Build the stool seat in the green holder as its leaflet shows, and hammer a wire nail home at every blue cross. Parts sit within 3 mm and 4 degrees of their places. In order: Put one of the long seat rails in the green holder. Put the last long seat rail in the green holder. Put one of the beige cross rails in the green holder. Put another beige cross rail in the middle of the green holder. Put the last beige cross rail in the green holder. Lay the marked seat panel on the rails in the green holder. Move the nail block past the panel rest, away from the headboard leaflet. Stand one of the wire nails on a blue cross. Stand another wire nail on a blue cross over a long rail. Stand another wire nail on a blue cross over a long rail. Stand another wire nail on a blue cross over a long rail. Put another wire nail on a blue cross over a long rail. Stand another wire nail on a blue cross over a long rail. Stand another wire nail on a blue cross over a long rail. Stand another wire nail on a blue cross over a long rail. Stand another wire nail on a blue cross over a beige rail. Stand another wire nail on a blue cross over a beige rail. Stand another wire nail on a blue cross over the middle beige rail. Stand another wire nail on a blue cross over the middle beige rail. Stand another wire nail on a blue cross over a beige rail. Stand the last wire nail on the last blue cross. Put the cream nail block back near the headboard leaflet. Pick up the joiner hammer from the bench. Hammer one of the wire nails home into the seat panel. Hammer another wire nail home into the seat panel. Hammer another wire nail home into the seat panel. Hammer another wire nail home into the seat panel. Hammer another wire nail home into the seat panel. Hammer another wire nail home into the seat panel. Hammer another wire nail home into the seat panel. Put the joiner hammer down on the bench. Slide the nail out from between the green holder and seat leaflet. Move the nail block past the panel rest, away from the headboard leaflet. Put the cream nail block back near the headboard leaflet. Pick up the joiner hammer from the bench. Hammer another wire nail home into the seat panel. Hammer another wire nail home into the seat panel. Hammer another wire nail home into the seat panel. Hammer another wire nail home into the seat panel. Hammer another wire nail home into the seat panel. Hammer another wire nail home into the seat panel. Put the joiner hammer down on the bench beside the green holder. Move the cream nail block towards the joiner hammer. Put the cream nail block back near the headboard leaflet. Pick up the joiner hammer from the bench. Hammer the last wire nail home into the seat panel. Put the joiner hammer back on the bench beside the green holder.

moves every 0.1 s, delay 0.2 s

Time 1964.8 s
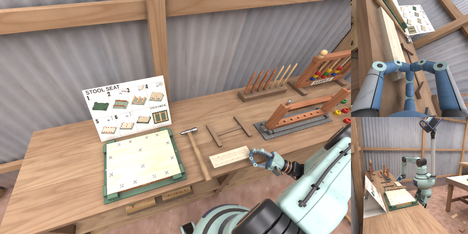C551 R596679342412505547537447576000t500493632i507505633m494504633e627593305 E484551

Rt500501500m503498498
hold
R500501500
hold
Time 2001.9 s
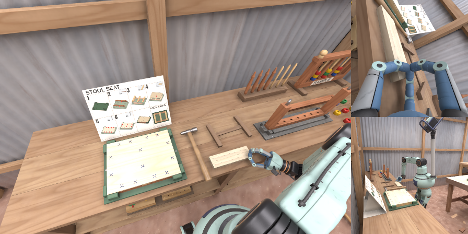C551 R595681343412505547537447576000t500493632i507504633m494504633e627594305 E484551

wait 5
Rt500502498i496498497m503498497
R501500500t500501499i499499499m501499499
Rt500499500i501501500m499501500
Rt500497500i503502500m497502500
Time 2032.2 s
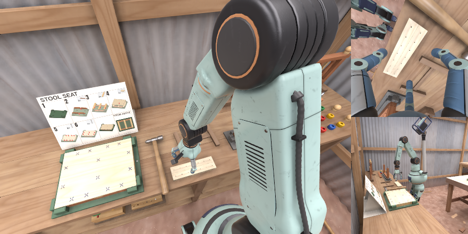C550 R514663326500600500471500596105t500439647i552530647m448530647e530518301 E484551

hold
hold
hold
hold
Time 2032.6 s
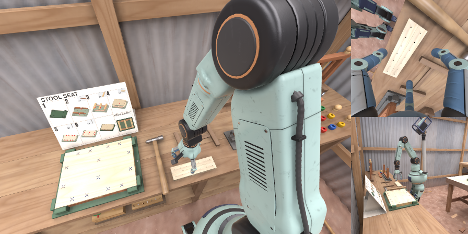C551 R513663326500600500471500596105t500439647i552530647m448530647e527519300 E484551

hold
hold
hold
hold
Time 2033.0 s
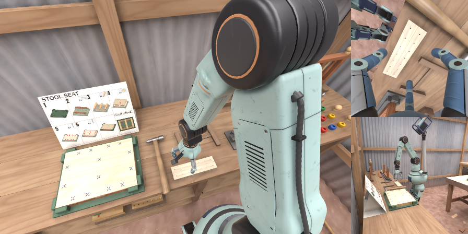C551 R513663326500600500471500596105t500439647i552530647m448530647e527519300 E484551

hold
hold
hold
hold
B498500499
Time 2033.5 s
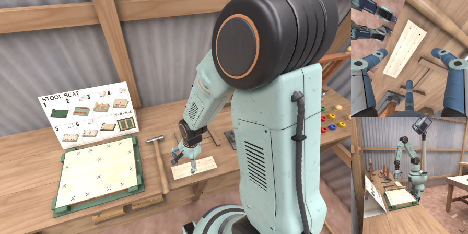C551 R513663326500600500471500596105t500439647i552530647m448530647e528519300 E484551

B489500498
B480500496
B478500496
B487500498
hold
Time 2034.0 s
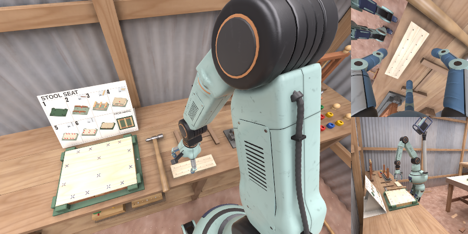C551 R514663325500600500471500596105t500439647i552530647m448530647e528519299 E484551

hold
hold
hold
hold
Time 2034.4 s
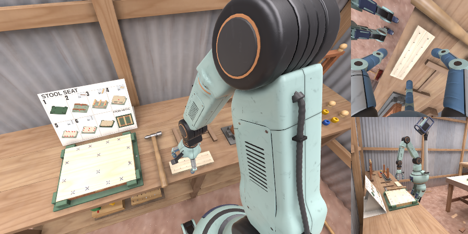C551 R513663326500600500471500596105t500439647i552530647m448530647e528518299 E484551

hold
hold
R505501509
R510503517
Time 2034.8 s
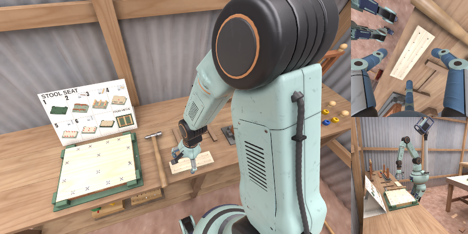C550 R513663326500600500471500596105t500439647i552530647m448530647e528519300 E484551

R512511521
R511519521
R507522514
R503519506
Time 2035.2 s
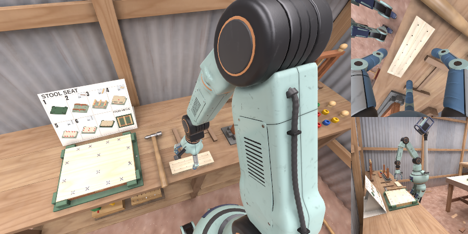C550 R517665332500600500471500596105t500439647i552530647m448530647e529521304 E484551

R501511502
hold
hold
hold
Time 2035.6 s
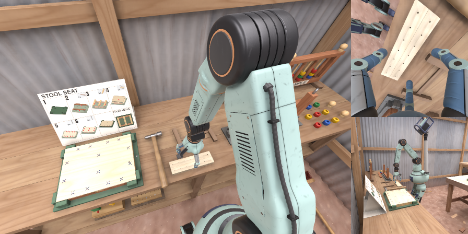C551 R519673336500600500471500596105t500439647i552530647m448530647e528527312 E484551

hold
R499507499
R499515499
R500517499
R500516500500501500500
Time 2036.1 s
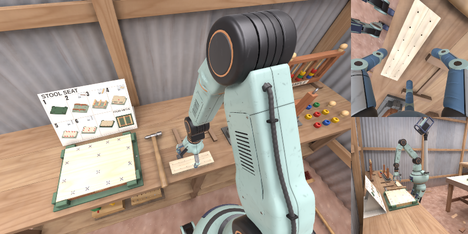C550 R519674336500600500471500596105t500439647i552530647m448530647e528528313 E484551

R500515500
R500515500
R500515500
R500513500
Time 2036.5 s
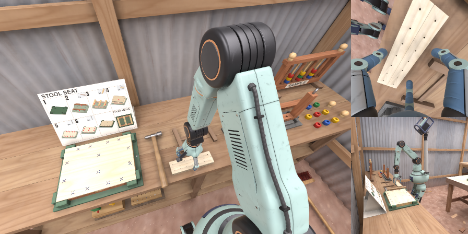C551 R518681336500600500471500596105t500439647i552530647m448530647e526534318 E484551

R500507499
R500502500
R500500500
hold
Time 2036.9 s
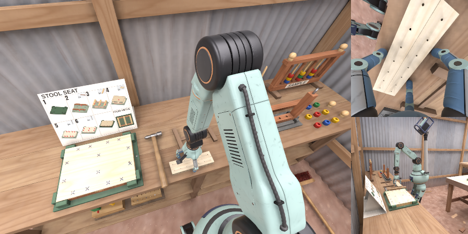C551 R519687335500600500471500596105t500439647i552530647m448530647e525538321 E484551

hold
Rt500507500i496498499m504498499
Ri492496499m508495499
Ri496498500m504498500
Rt500498500i495497500m505497500
Rt500499500i496498500m504498500
Rt500508500i487493499m513493499
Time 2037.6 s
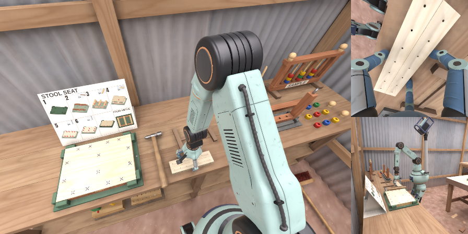C551 R518687335500600500471500596093t500445647i547527646m453527646e525538321 E484551

Rt500519498i478487496m522487496
Rt500501500i499499500m501499500
Rt500501500i502499501m498499501
Rt500505500i510502501m490502501
